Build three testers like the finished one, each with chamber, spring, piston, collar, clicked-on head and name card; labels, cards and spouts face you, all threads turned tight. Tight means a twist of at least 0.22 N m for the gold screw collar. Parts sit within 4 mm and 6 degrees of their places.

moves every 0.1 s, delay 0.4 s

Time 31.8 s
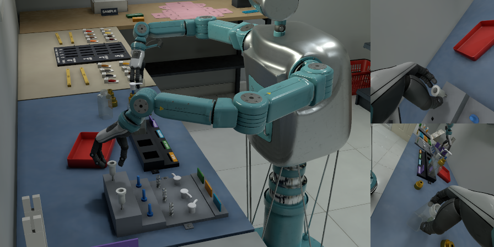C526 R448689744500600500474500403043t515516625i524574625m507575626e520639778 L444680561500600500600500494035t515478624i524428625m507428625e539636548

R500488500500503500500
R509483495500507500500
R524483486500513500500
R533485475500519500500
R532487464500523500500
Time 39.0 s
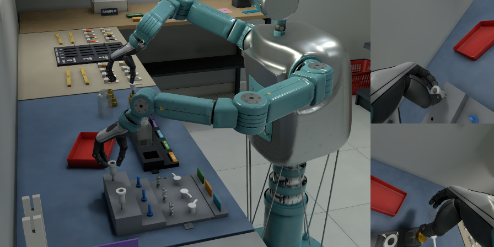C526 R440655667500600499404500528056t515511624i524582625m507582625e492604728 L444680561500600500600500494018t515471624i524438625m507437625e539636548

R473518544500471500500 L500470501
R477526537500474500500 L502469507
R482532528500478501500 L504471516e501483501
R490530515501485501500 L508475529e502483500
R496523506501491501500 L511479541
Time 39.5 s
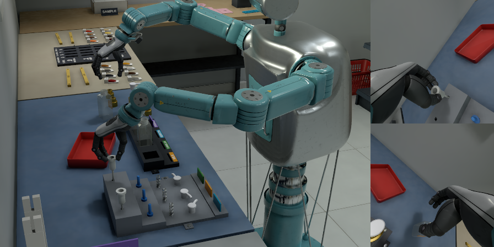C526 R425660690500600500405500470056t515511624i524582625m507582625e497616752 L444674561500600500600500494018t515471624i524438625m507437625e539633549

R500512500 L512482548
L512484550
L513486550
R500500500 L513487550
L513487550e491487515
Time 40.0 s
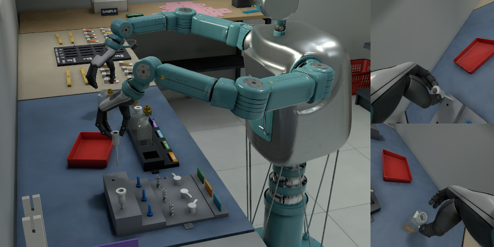C526 R417674702500600500420500440056t515511624i524582625m507582625e497626755 L447659572500600500600500494018t515471624i524438625m507437625e539625549

Re500496499 L513488550e490487517
L513490550e489486521
L512491551
L512493550
L512495547
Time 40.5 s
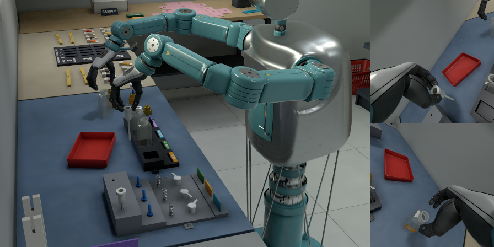C526 R417675702500600500420500439056t515511624i524582625m507582625e497627755 L454652599500600500600500495018t515471624i524438625m507437625e535620555

L509500535
L506504521
L502504509501500500500
hold
L500500500
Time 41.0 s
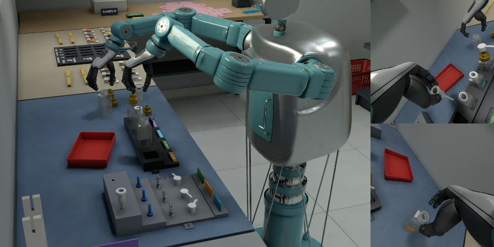C526 R417675702500600500420500440056t515511624i524582625m507582625e497626755 L460647625500600500600500495018t515471624i524438625m507437625e529614567

L500500500
R500501500
R500505500500499500500 L499501500
R500511500 L499503500
R500516500500499499500 L499510501
R500520500 L500517500
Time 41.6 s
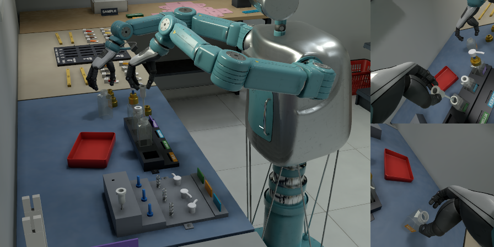C526 R417675702500600500420500440056t515511624i524582625m507582625e497626755 L462648631500600501600500495018t515471624i524438625m507437625e528614570

R500522500 L500528500
R500521500 L500536500e498516496
R499518500 L500537500e498515497
R499513500 L500533500499500500500
R500507500 L500528500
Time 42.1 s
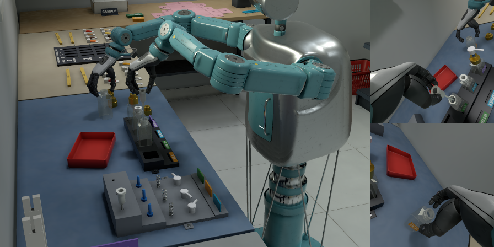C526 R418683702501600500421501438056t515511624i524582625m507582625e496628755 L461654631500600501600500495018t515471624i524438625m507437625e527616570

L501524500500500500500
L501519500
L500516500
L500509500
L500503500
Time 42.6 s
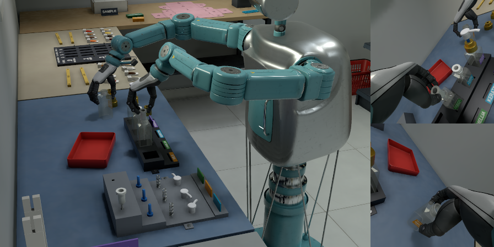C526 R417690702501600500421501438056t515511624i524582625m507582625e496632754 L461671632500600500600500495018t515471624i524438625m507437625e526624569

hold
hold
R500501500t500506500i500495500m500495500 Lt501494499i499503499m500504499
R501501500 L500501500t500499500i500501500m500501500
Ri500495500m500495500 Lt500501500i500499500m500499500
Rt500504500i500495500m500495500 Lt500501500i500498500m500498500
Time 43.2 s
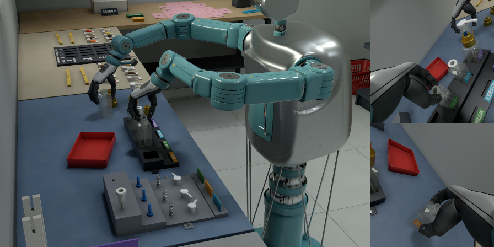C526 R417690702501600500421501438056t515511624i524582625m507582625e496632755 L462677631500600500600500495018t515471624i524438625m507437625e526628568

Rt500504500i500495500m500495500 Lt500502500i500498500m500497500
Rt500499500i499499500m500498500 L500499500t500502500i500497500m500497500
Rt500509499i499497500m499497499 L500493500t500506500i500493500m500493500
Rt501520496i499492498m499493497 L499487498t500505500
Rt502527493i499488497m499489496 L499485484t500502500
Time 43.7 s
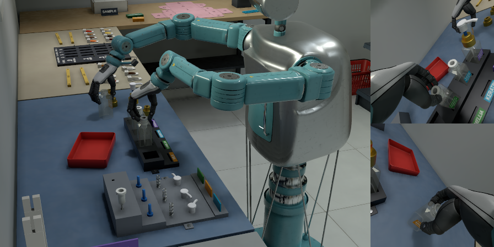C526 R418690702501600500421501438044t515517624i524575625m507575625e496632755 L462677631500600500600500495023t515474624i524436625m507435625e526628568

R500498500t502525494 L498487468i500498500e512493478
R500491499t502526494i499486498m500487497 L497491455e517495471
R500481499 L496494449e520497469
R500466500500501500500 L497497446
R501455499500502500500 L497499445
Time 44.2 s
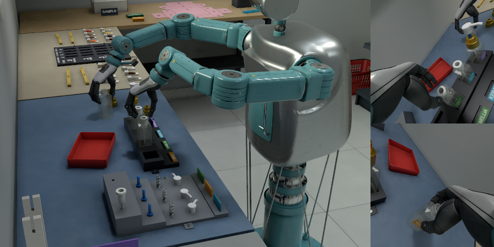C526 R418690702501600500421501438040t515519624i524575625m506575625e496632755 L461672627500600500600500495035t515478624i524429625m507428626e527627566

R506451490500503500500 L497500446
R511454479500504500500e502477497 L496500446
R517462468500504500500e500476493 L496501446
R521470460500504500500 L496501445
R524477456500504500500 L496501446
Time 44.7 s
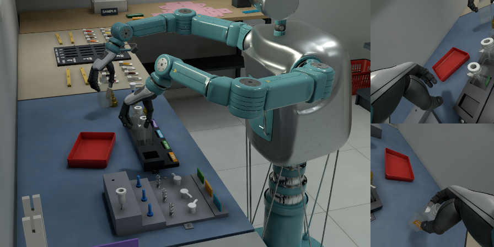C526 R418674701500600500420500440040t515519624i524574626m507574625e497627755 L460670599500600500600500495035t515478624i524428625m507428626e538626551

R525481455500504500500 L497502446
R525485454500504500500 L497503446
R526487453500505500500e494482475 L497503446e508502493
R526490452500505499500e494481472 L496504446e504501496
R526492452500505499500e494483468 L496504445
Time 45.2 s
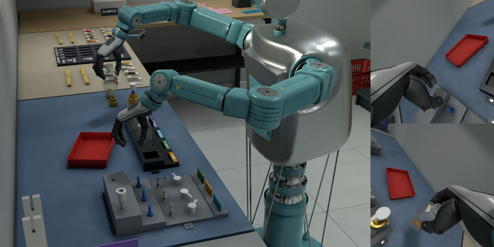C526 R428657682500600500416500446040t515519624i524574626m507574625e496616751 L458670571500600500600500495035t515478624i524428625m507428626e547629541

R527495452500505500500e494486466 L496505446
R527496452500505500500e495487462 L497507448
R526498451499505500500e497488461 L497510457
R526501452499505500500e498490457 L498514468
R526503452500504500500e500492456 L498514483
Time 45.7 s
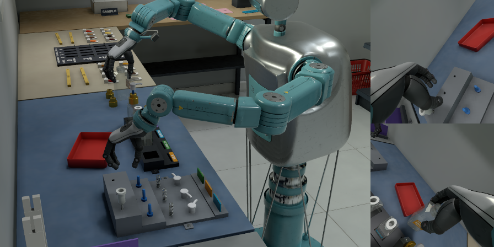C526 R442651657500600500411501454040t515519624i524574626m507574625e493607737 L456672542500600500600500495035t515478624i524428625m507428626e551631538

R527505452500504500500e502495453 L500514494
R526511453500504500500e504498453 L500509499
R525516455500504500500
R522525460499504500500
R518535467499504500500
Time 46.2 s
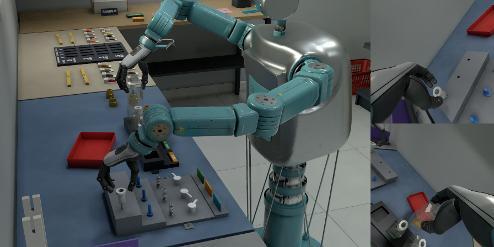C526 R456651631500600500408500462040t515519624i524574626m507574625e492601716 L455678525500600500600500495035t515478624i524428625m507428626e547634541

R510544481500503500500
R504547493500502500500e496521486
R501539500e497515492
R500526500499501500500e498510496
R500513500e499505498
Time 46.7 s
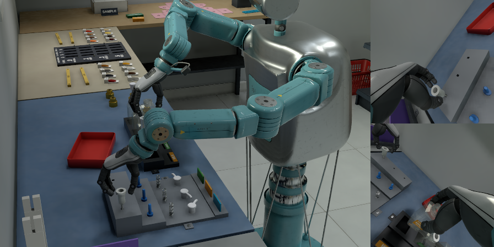C526 R468664610500600500405500469040t515519624i524574626m507574625e494605693 L455680525500600500600500495035t515478624i524428625m507428626e547635541

Re499503499
hold
hold
hold
hold
